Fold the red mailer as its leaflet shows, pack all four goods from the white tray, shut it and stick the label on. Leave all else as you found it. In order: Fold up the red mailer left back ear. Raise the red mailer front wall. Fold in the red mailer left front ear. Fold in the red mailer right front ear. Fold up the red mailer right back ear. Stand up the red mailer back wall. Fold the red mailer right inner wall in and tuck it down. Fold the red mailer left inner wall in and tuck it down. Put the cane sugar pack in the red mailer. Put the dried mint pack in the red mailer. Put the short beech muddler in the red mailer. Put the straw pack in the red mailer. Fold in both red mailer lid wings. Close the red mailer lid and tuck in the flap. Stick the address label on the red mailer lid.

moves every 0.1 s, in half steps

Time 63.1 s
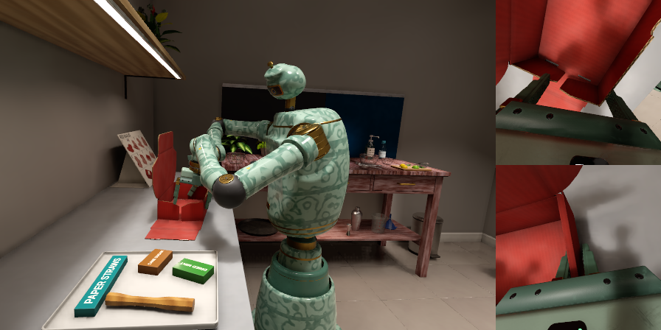C510 R441592554450587498496500600017e465517622 L453585493483598496596517521102e491552433

hold
hold
hold
R498498500
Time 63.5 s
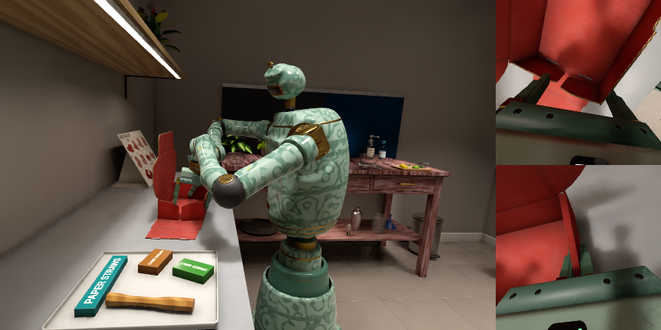C510 R441592554450587500497499600008e465517622 L453585494483598496596517520102e491552433

hold
hold
L512506499
L516486497501500488480
L521464484e496464480
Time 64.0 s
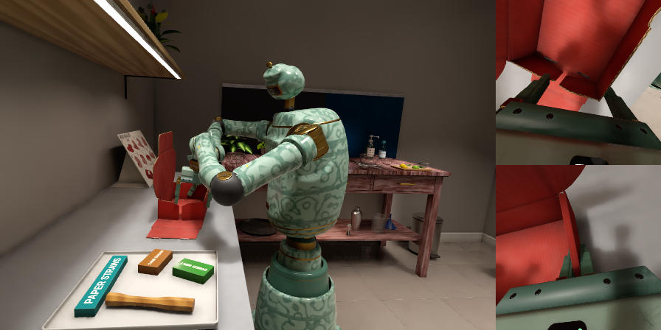C510 R440592554450587499496499600008e465517622 L455583493486599497597514520088e490550432

L519444465500496494461e503452466
R502498500500500500500 L510448453500482496500e509448459
R502500500 L498462446500464496489e513452461
R502506500 L492478451502452496500
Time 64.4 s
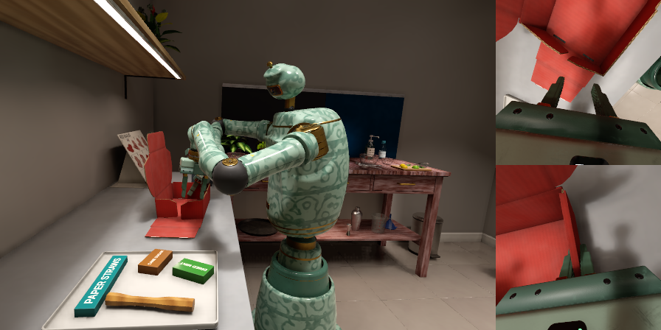C510 R441592554451587499497499600008e466517623 L456573483489599495592512538052e492540424

R502510498 L487490459502448498490
R500510500 L485496461502448498500
R502512500498500498508 L485496463502446498490
R502520500 L483498465500446498500
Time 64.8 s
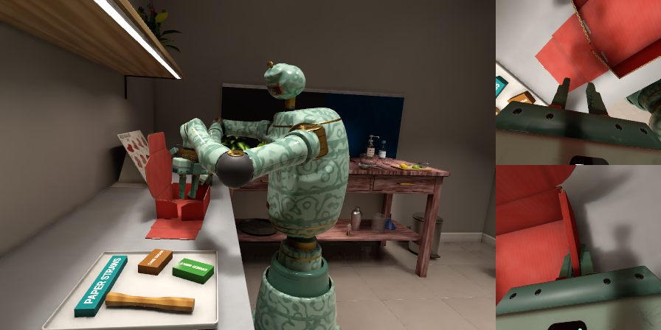C510 R441593554450587499497499600009e465518622 L453572475492599493570510570032e494534420

R502526500 L483498465500446498490e507486489
R500524500 L483498465502446498500
R500528500 L483500463502446498489
R500530500 L481500462502446498500
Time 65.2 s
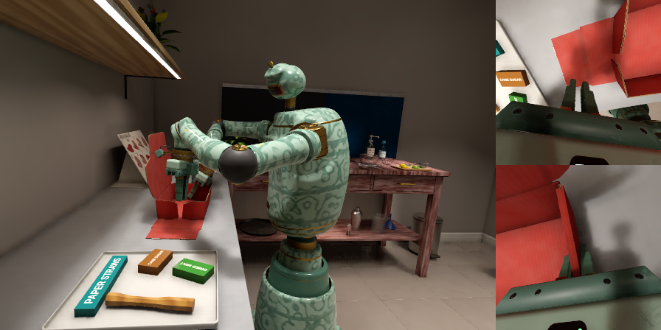C510 R441595554451587499497499600009e465519622 L450571467497600492537508593011e496531417

R498532500 L481500462500448498489
R498532500 L481508454500448498500
R498534500 L482518446502452500500
L486532445502466500500
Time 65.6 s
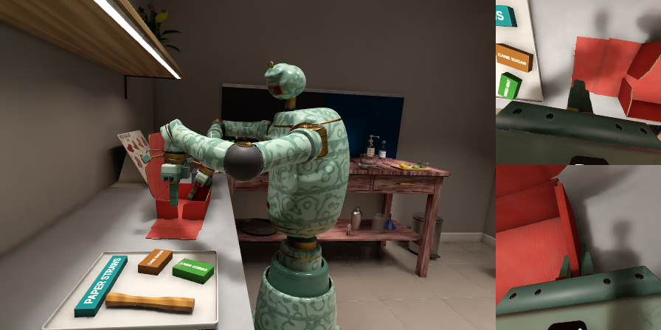C510 R441595554453588499497499600009e465519622 L447574457501600493502507600000e499529414

R496532502500500506510 L492540447500482500500e525530482
R496532502500500506506 L495536459
L498528474
L499514488
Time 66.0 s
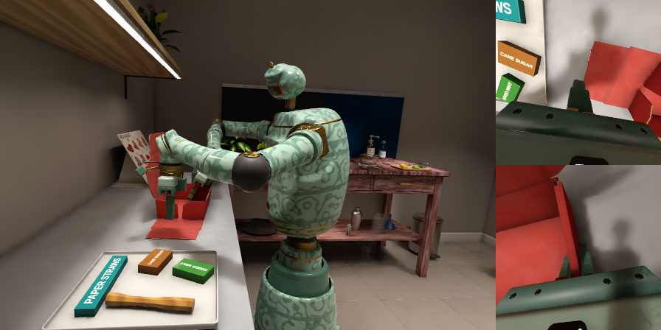C510 R441596554453588499497499600009e465519622 L447580449501600493497507600000e503534411

L498504496
R496526502499500508500
R496520502
hold
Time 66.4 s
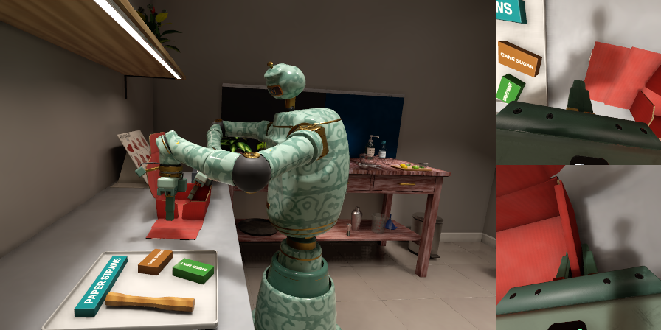C510 R442596554454589498497501600015e465519623 L447581449501600493497507600000e504534411

hold
R492514503501500508484
R490510503
hold
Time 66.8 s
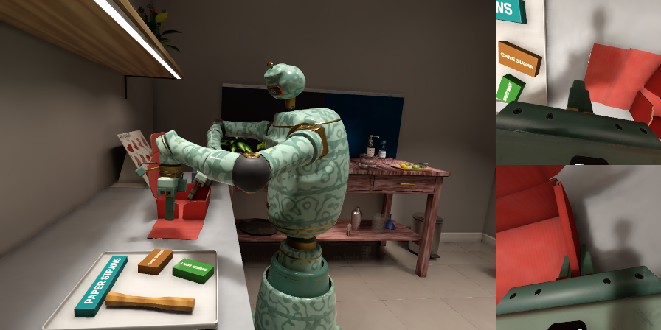C510 R441596554454589498496501600009e466519623 L447581449501600493497507600000e504534411

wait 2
R492512503
R492516503
R492520503
R492524503
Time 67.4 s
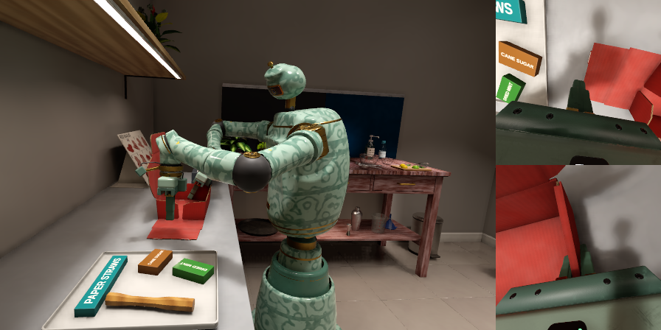C510 R441596554454589498496500600009e465519622 L447581449501600493497507600000e504534411

R492528503501500508507
R492530503
R492532503
R492534503
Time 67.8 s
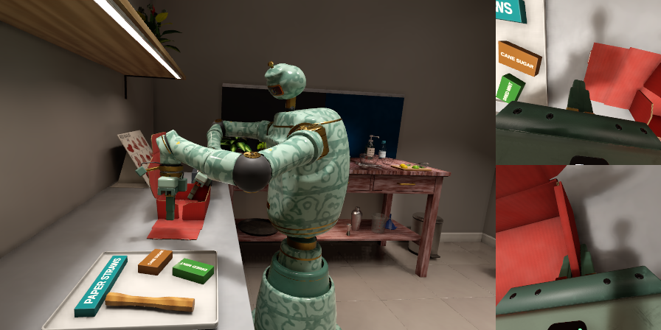C510 R441596554453588498496500600009e465520622 L447581449501600493497507600000e504534411

hold
R492536505
R492536505499500508510
R492536505499500508507
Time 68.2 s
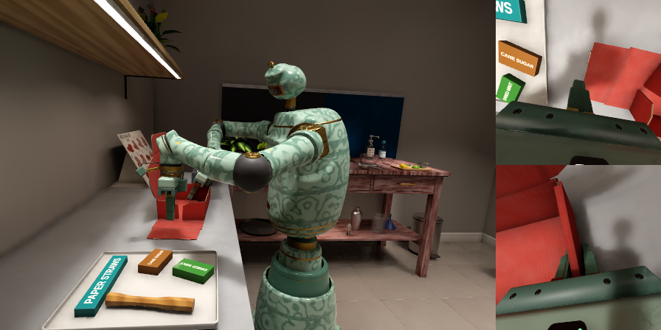C510 R441596553454589498496500600017e465520622 L447581449501600493497507600000e504534411

hold
hold
hold
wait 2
R490526505
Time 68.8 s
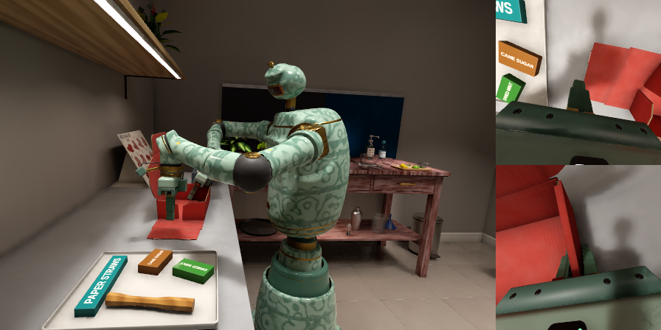C510 R441596553454589498496501600016e465520622 L447581449501600493497507600000e504534411

R490520505
R490520505
R492520505
hold
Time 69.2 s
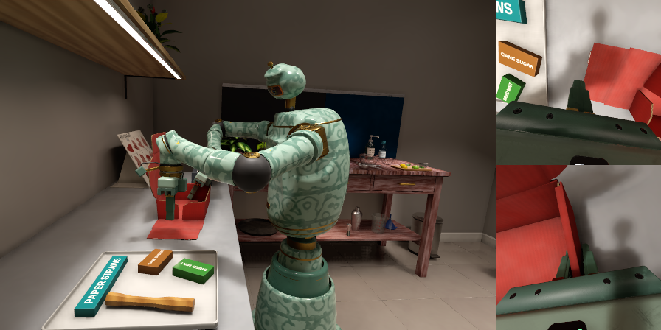C510 R441595554453588498496500600016e465520623 L447581449501600493497507600000e504534411

hold
L498522500
L498544500502498500500
L500564500
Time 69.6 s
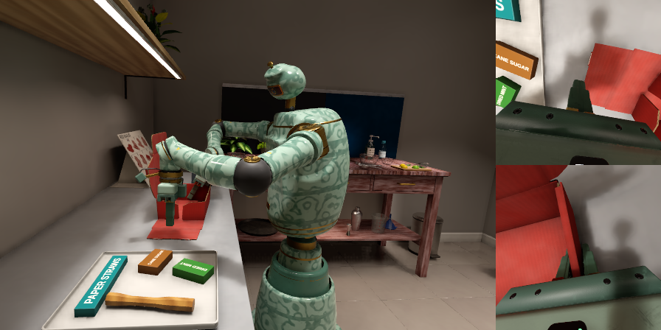C510 R441595554453588498496500600016e465520623 L447587448501600493496507600000e504537411

L502572498
L502564500
L500544504
L497524512
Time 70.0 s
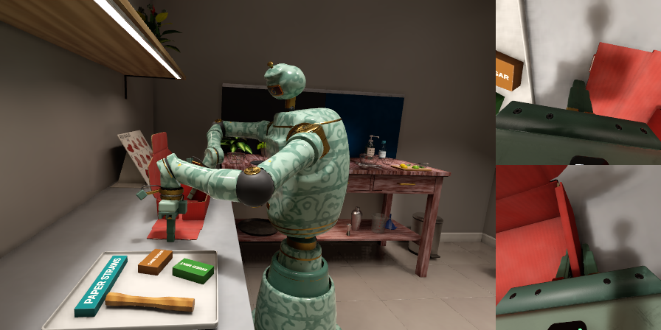C510 R441595554453588498496500600016e465520623 L447598449501600493496507600000e506543412

L497510516
L497506518
hold
L497504512
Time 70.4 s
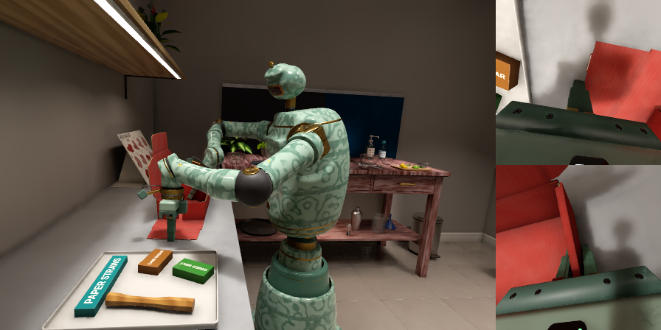C510 R441595554453588498496500600016e465520623 L447598450501600492496508600000e505543413

L497502510
L497500510
L497496510
L497484510
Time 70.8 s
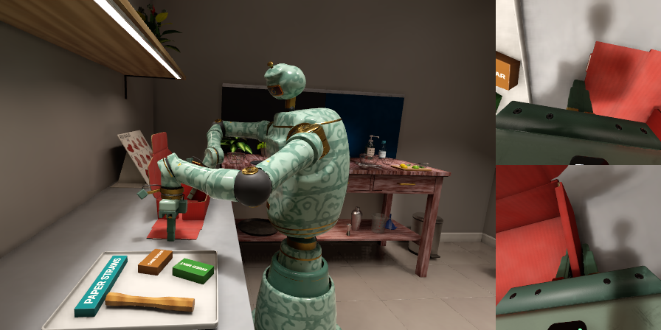C510 R441595553453588498496500600016e465520623 L447597450501600492496508600000e505543413

L499472512
L499460518
L498450526
L497446536
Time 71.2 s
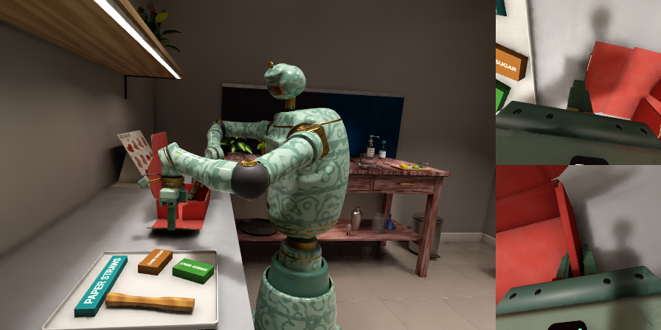C510 R441595554453588498496500600016e465520623 L447588452500600492496508600000e503539412

L498448546
L498450552
L499460544
L498498504
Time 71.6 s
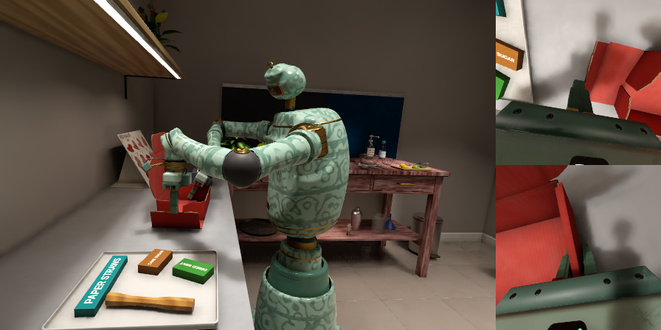C510 R441595554453588498496500600016e465520623 L447579461500600493496507600000e498533415

L499538462
L500560444e538542479
L500564450e533544485
L498560472
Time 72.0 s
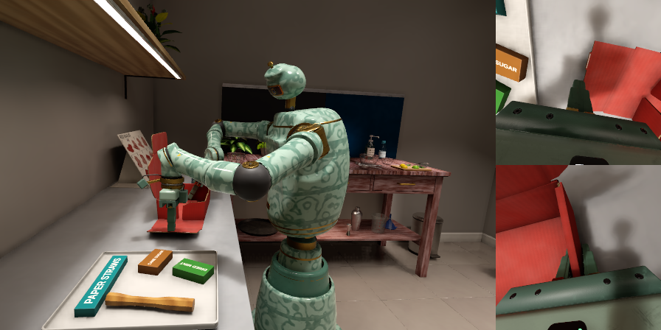C510 R441595554453588498496500600016e466520623 L447590451501600494496507600000e504540412

L499552490
L498532500
hold
hold
hold
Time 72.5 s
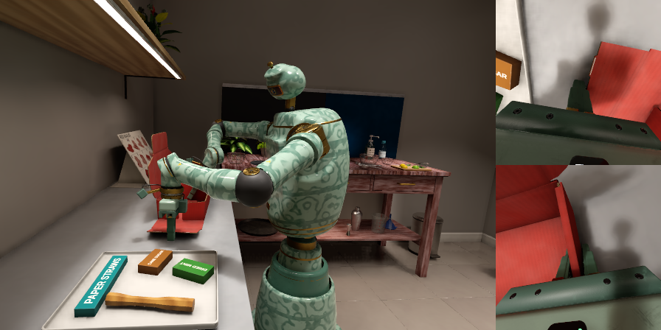C510 R441595554453588498496500600016e465520623 L447597450501600493496507600000e505544412

hold
L494500506
L491496511500502500500
L493474517
L494448524500500500514
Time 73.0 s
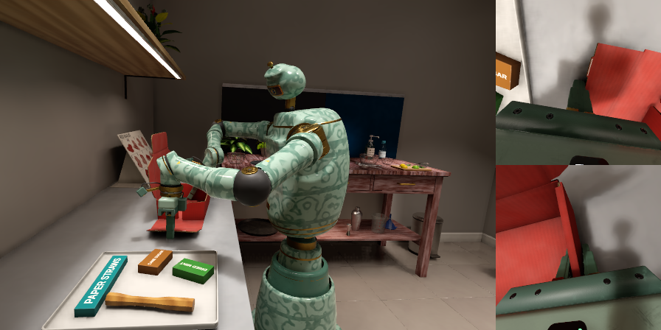C510 R441595554453588498496500600016e465520623 L446595451500600493497507600000e504542413

L496430526
L498420524500500498528
L498422530
L497428536500502500512
